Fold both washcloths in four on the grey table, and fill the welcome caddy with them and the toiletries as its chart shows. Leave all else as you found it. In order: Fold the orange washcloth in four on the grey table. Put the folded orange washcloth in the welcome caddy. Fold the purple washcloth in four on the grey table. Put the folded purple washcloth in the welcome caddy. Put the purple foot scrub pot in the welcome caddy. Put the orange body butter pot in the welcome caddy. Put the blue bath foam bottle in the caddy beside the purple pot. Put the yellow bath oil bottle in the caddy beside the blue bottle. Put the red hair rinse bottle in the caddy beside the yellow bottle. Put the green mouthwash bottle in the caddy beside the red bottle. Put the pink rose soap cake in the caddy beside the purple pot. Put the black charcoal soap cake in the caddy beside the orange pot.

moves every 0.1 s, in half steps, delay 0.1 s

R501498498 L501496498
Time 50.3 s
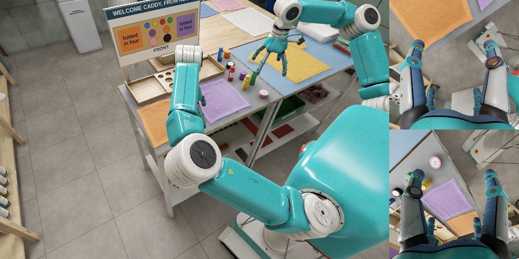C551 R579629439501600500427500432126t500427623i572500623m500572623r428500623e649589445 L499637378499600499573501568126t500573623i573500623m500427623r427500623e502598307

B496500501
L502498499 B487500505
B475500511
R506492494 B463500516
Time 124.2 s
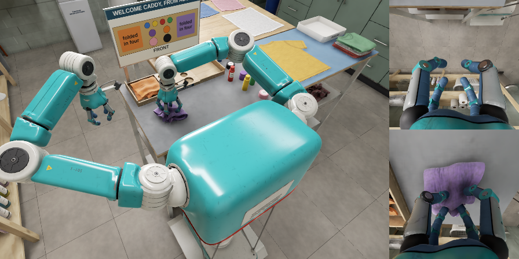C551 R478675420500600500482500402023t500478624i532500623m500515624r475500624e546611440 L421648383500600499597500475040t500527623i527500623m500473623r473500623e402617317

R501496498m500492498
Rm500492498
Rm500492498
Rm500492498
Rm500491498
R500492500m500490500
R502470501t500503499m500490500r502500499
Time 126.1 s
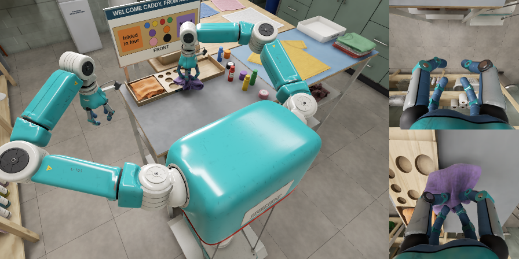C551 R499662461500600500479500402010t500483622i520500620m500506624r480500622e571608453 L421648383500600500597500475040t500527623i527500623m500473623r473500623e402618317

R550496589502502499500e529510512
R551498591
R549498592500502500500
R548498588
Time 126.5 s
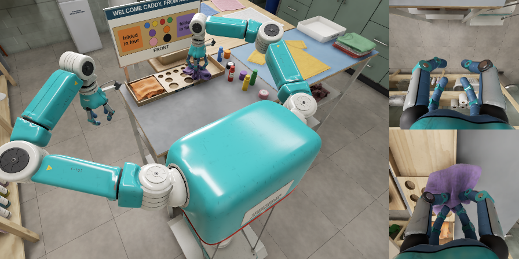C551 R510662481500600500478500402010t500483622i520500620m500506624r480500622e578610456 L421648383500600499597500475040t500527623i527500623m500473623r473500623e402618317

R541504580502502499500
R528522556
R512538534
R503544524
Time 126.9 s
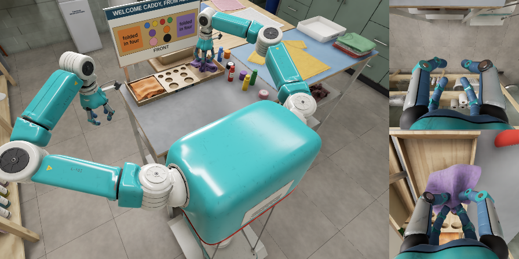C551 R518663497500600500477500403010t500483622i520500620m500506624r480500622e578615458 L421648383500600500597500475040t500527623i527500623m500473623r473500623e402618317

R503540524
R503538524
R502532520e485520500
R502518512e493510498
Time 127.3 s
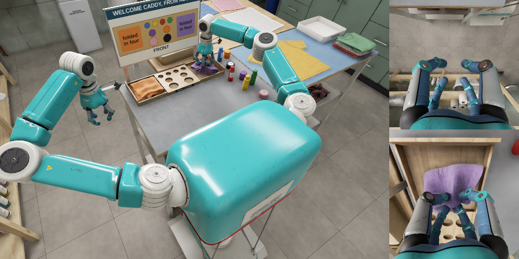C551 R519674503500600500477500403010t500483622i520500620m500506624r481500622e576621458 L421648383500600500597500475040t500527623i527500623m500473623r473500623e402618317

Re498502499
hold
R501496498
hold
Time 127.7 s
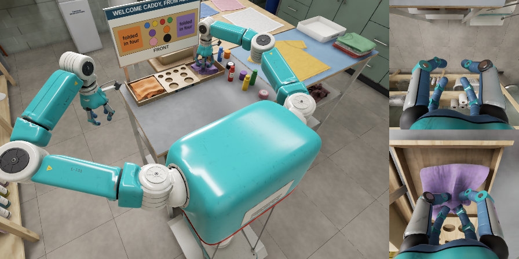C551 R519677505500600500477500403010t500483622i520500620m500506624r481500622e575622458 L421648383500600499597500475040t500527623i527500623m500473623r473500623e402618317

Rt500510496i494500498m500482488r514500494
Rt500503498i499500500m500494494r506500497
Rt500490500i509500502m500515499r493500500
Rt500483501i515500503m500528499r485500501
Rt500483500i515500502m500529499r484500501
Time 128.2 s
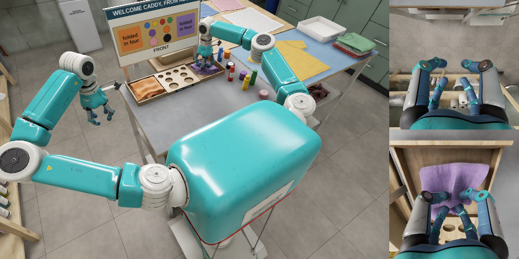C551 R519676505500600500477500403022t500477622i524500621m500513623r477500622e575622458 L421648383500600499597500475040t500527623i527500623m500473623r473500623e402618317

Rm500520500
Rt500496500i504500500m500509500r495500500
Rt500500501m500502500
R501492498
